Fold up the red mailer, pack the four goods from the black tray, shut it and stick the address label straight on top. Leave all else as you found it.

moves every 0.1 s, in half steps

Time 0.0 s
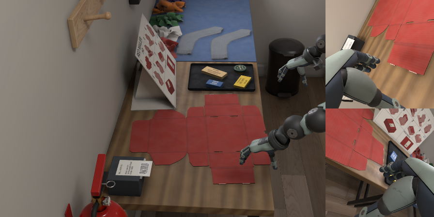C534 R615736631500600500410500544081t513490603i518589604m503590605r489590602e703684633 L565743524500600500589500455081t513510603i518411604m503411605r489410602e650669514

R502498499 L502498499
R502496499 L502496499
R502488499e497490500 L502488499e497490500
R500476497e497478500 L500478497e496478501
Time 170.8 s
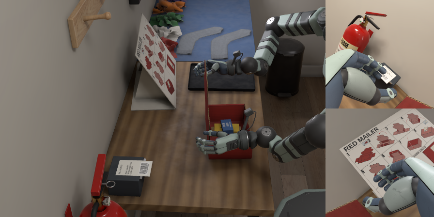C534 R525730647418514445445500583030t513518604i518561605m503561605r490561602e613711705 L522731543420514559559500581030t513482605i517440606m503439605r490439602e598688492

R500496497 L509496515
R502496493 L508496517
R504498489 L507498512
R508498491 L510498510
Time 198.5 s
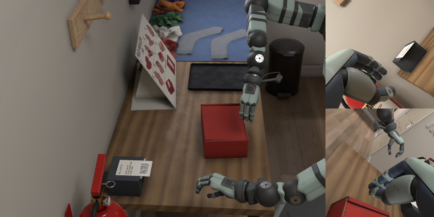C534 R565733570494599484466483408000t512536604i518542605m503541605r489542602e583671669 L521747498442577527569564468024t512479604i518443605m503442605r489442603e624690475

Ri500498499
hold
hold
hold
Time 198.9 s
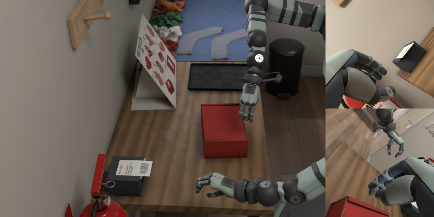C534 R565733570494598484466482408000t512536604i519542605m503541605r489542602e583671669 L521747498442577527569564467024t512479604i518443605m503442605r489442603e623689475

B503496500
B511488500
B520477500
R496500511499500498500 B529467500
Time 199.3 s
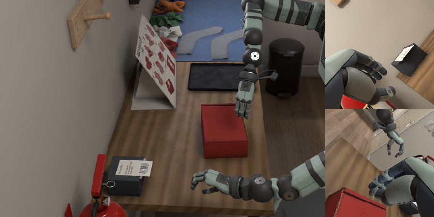C534 R560732576493599484466483408000t512536604i519542605m503541605r489542602e579671674 L516747504442576527569564468024t512479604i518443605m503442605r489442603e619689480

B535460500
R499500506 B539456500
B539455500
B537457501
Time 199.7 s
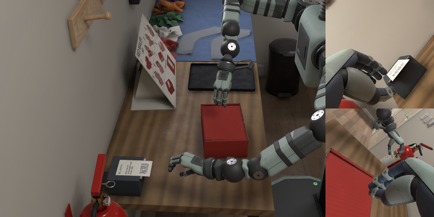C534 R543733597494598484466483408000t512536604i519542605m503541605r489542602e563671693 L499747525442577527569564467024t512479604i518443605m503442605r489442603e604689499

B533463501
B526471500
B517480500
B508491500
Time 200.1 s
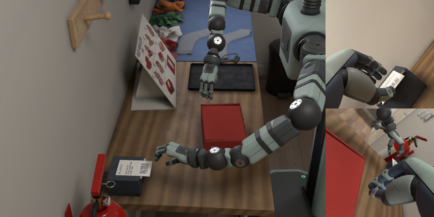C534 R533733609494598483466482408000t512536604i519542605m503541605r489542602e552671706 L489747536442577527570564467024t512479604i518443605m503442605r489442603e593689512

hold
hold
hold
hold
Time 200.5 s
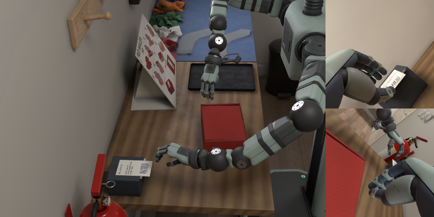C534 R534733607494599484466483407000t512536604i519542605m503541605r489542602e551671706 L490747535442577527569564468024t512479604i518443605m503442605r489442603e593689513

hold
hold
hold
hold
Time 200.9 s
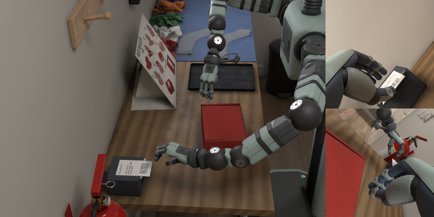C534 R534733608494598484466483408000t512536604i519542605m503541605r489542602e551671706 L490746536442577527569564467024t512479604i518443605m503442605r489442603e592689513

hold
L494510499505500514500t500499500i500501500m500501500r500502500
L489522499511502524500t500498500
L486528498514502527500t501494499i500503500m500502500
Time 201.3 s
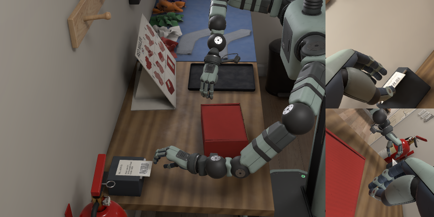C534 R534733608494598484466483408000t512536604i519542605m503541605r489542602e551671706 L487749535434568531561573471022t513477604i517443605m503443605r489443603e588694515

L484526499515502529500t500501500i501500500m501500500
L482524503512502526500t500497500i500502500m500501500
L481518505510502523500t500502501i500499500m500501500
L476510506508500517500i499500500
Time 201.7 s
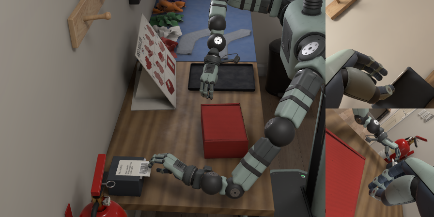C534 R534733608494598484466483408000t512536604i519542605m503541605r489542602e551671706 L482754535424552538547585477019t513476604i518445605m503444605r489444602e580714527

L475506507503498510500
L472504504502498506500
L471506502502498506500
L481502502504498505500i501500500
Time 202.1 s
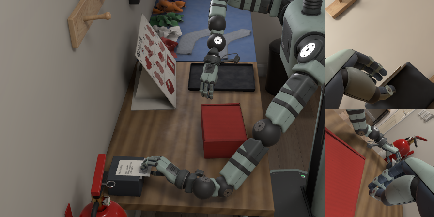C534 R533733608494598484466483408000t512536604i519542605m503541605r489542602e551671706 L476756535421547539543588479020t513477605i517444605m503444605r489444602e574727542

hold
L501494502
Lt500498500r500502500
Lt500495500i500504500m500504500r500505500
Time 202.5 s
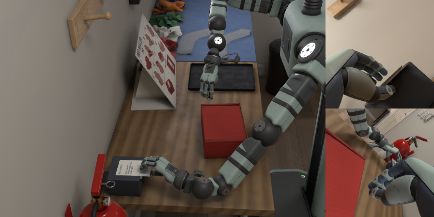C534 R534733608494598484466483408000t512536604i519542605m503541605r489542602e551671706 L475756535421547539542588480019t513476605i518444605m503444605r489445603e573727543

Lt500494500i500505500m500505500r500506500
Lt500494500r500506500
Lt500494500i500505500m500505500r500506500
Lt500495500i500505500m500505500r500506500
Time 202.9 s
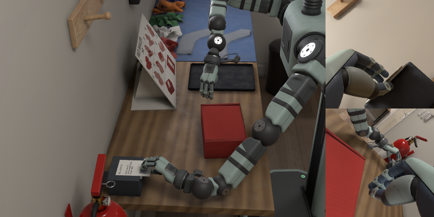C534 R534733608494598484466483408000t512536604i519542605m503541605r489542602e551671706 L475756535421547539542588480006t513469605i518450605m503450605r489452603e573727543

Lt500494500i500505500m500505500r500506500
Ri499497499 Lt500494500i500506500m500505500r500505499
Li500506500m500505500
Lt500496499i499502499m500501500
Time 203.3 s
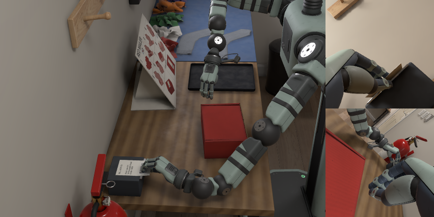C534 R534733608494598484466483408000t512535604i518542605m503541605r489542602e551671706 L476755535420547538542588480000t513466606i518454607m503454606r489456602e573727543

Lt500492496i499505497m500502498e507498490
Lt501488494i499507496m500503497e511496481
L505490504t501487495e517488469
L513466500e527466444
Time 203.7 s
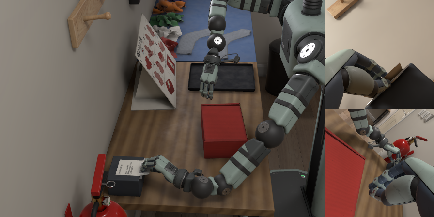C534 R533733608494598484466483408000t512535604i518542605m503541605r489542602e551671706 L475754535421547538542588480000t512464604i518454605m503455605r489457602e576725539

L527442499t502489496i499507497e538438418
L546426497r501501500e546414409
L559420495
L569418495t502491497m501504499
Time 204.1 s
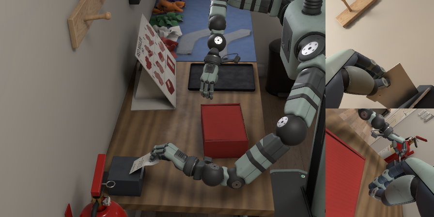C534 R534733608494598484466483408000t512535604i518542605m503541605r489542602e551671706 L485739534420547538542588480000t512463604i517454605m503454605r490458602e586708520

L562430498
L537460502
Ri500498499
hold
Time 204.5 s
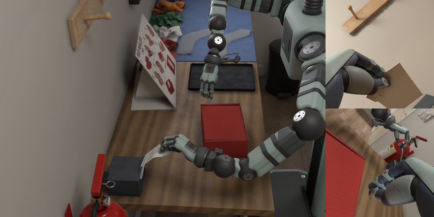C534 R534733608494598484466483408000t512535604i518542605m503541605r489542602e551671706 L491732534420547538542588479000t513463604i517454605m504455605r490458602e595699513

hold
hold
hold
L502496503
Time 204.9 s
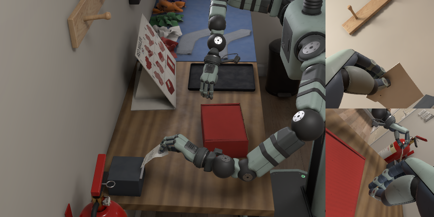C534 R534733608494598484466483408000t512536604i518542605m503541605r489542602e551671706 L491732534421547538542588479000t513463604i517454605m504455605r490458602e595699513

L502496503
hold
hold
L527496542500498500500
L551494582501496502500
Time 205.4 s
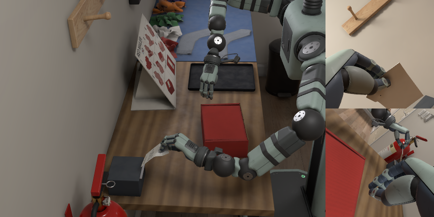C534 R533733608494598484466483408000t512536604i518542605m503541605r489542602e551671706 L493732537421547538543588480000t513463604i517454605m504455605r490458602e597697512

L563492598501496502500
L563492598501496502500
L563494595501496502500
L565496594501496502500
